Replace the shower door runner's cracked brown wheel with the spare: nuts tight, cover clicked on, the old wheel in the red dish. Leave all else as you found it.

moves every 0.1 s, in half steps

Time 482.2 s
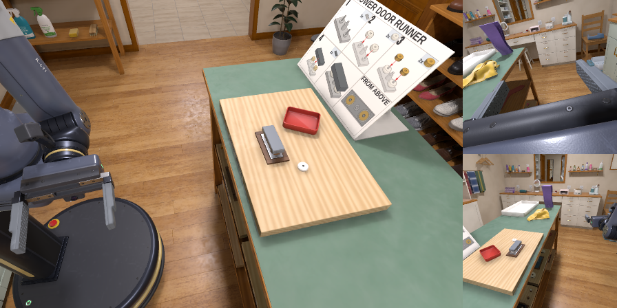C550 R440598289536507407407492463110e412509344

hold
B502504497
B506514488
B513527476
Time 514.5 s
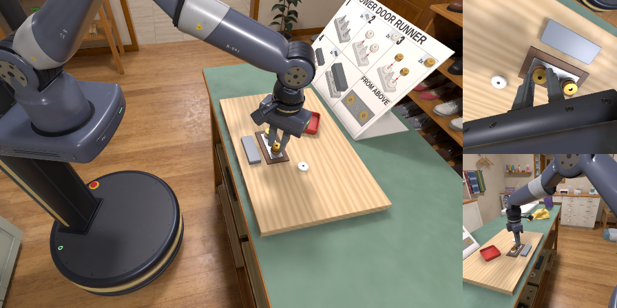C550 R529629365500600500412500547021e454532377

R498496500502392500500
R498498498502392500500
R498498498502390500500
R498498500500390498500
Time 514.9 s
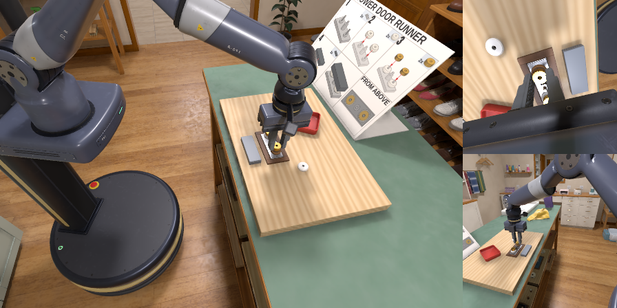C550 R529629364500600500405500468021e454533377

R498498500500392498500
R498496500502390500500
R500496500502398500500
R498496498502436498500
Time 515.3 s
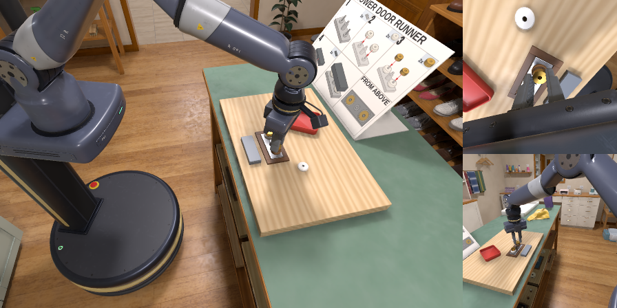C550 R529629365500600500454500411021e454533377

R498494500500478498500
R498494500
hold
hold
R498492498
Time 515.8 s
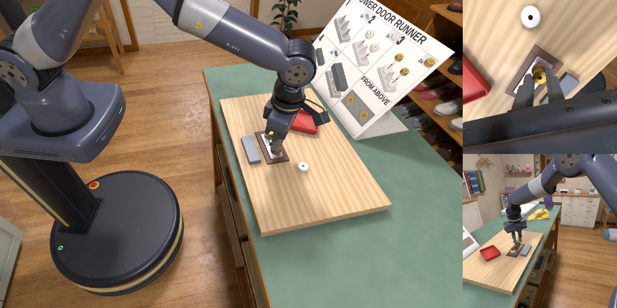C550 R529628365500600500457500410021e454532377

R498486496
R500480484500504500500
R499478466500510500500
R497486440500518500500
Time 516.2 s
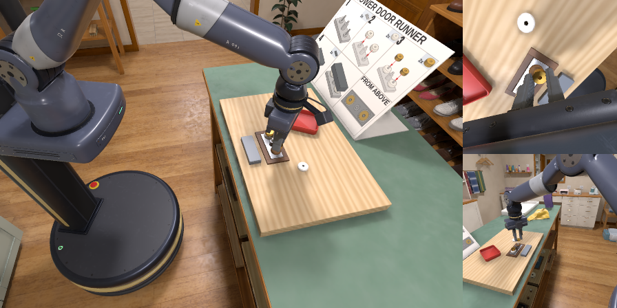C550 R529624361500600500454500411021e453531375

R497500422500524500500
R497526438500520500500
R500544468500510500500
R498546488
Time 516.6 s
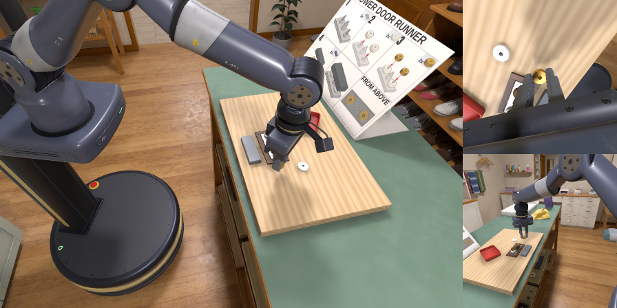C550 R529629349500600500443500418021e455536369

R498536496
R498522500
R498508500
R498500500
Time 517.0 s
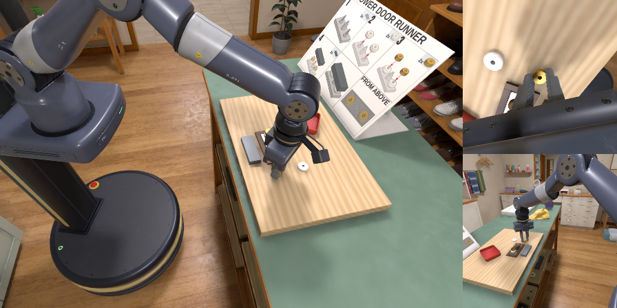C550 R529635348500600500442500418021e456538368

hold
hold
R498498500500500500510
hold
hold
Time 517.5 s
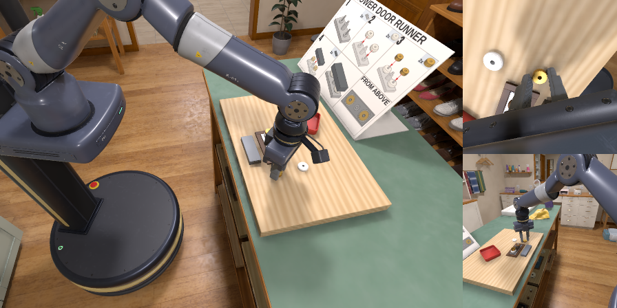C550 R529635348500600500442500418031e456538368

hold
R498492500
R498478500
R498462502
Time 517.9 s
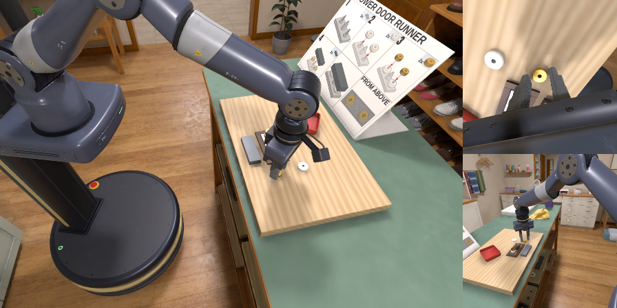C550 R529633348500600500442500418031e456537368

R498452504498502498500
R498454514494504492500
R500468530488508486500
R501482540484512480507
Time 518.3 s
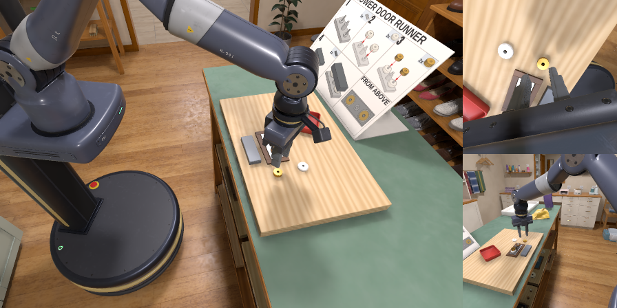C550 R529624352506600495440500420031e451530372

R501492542482512478500
R501496542482512478500
R501500540484512480500
R498504532486508484500
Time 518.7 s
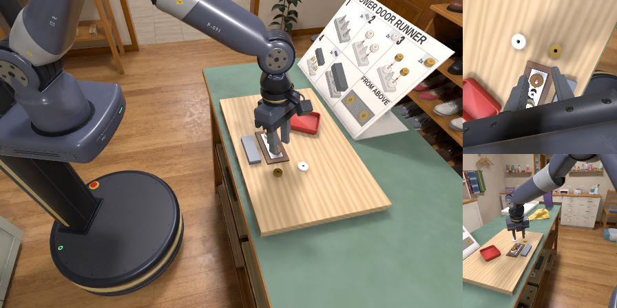C550 R530623361520596481432500426038e447523381

R498512522492506490500
R498512512496504494500
hold
R498500500
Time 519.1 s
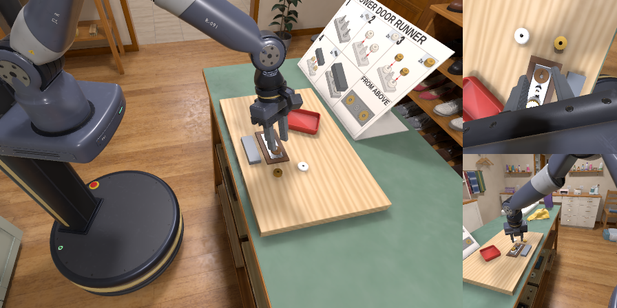C550 R530626364524594476430500428038e446522383

hold
hold
R498510498
R498522500
R498526500
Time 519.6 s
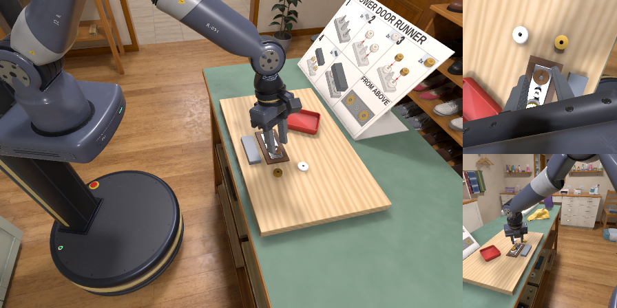C550 R530629364524594476430500428038e448523383

R498522500
R498514500
R498506500
hold
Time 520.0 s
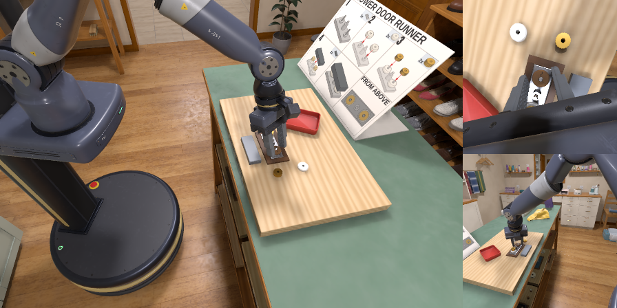C550 R530632364524594476430500428038e449525383

hold
R498498498500500500484
hold
hold
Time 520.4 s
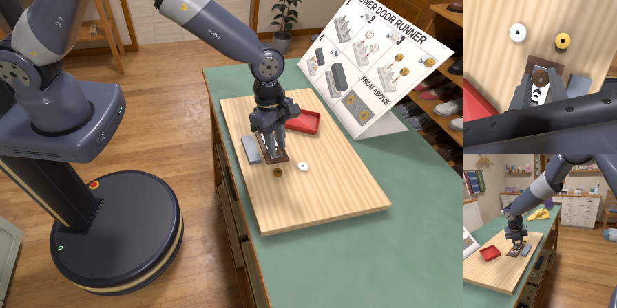C550 R530632364524594476430500428027e449525383

hold
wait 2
R498478500
R500456502
R510446516500498498500
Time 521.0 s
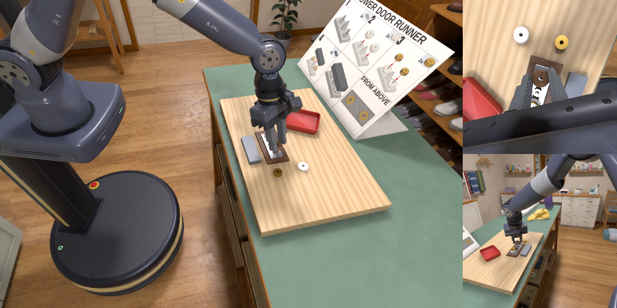C550 R530626365525594476430500428027e447523383

R527452534500494498500
R543472553500492500500
R557490571500490500500
R561500579500488500500
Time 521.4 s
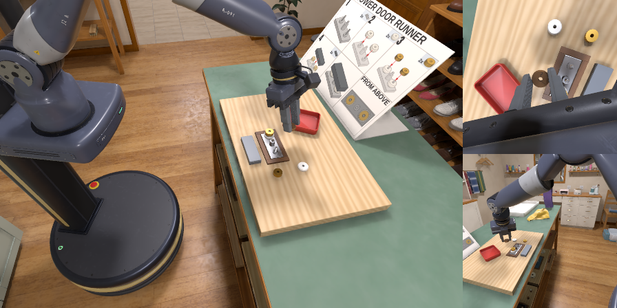C550 R541621378526594478435500424027e450526389

R563500581500488500500
R559504575500490500500
R553510567500492498500
R535522545502494498500
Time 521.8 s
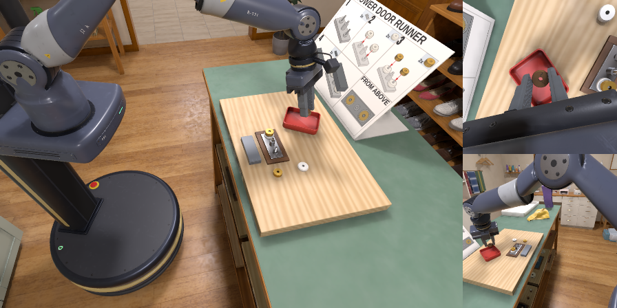C550 R553623393527594479441500419027e458537396

R514528518
R502520502
R498506500
hold
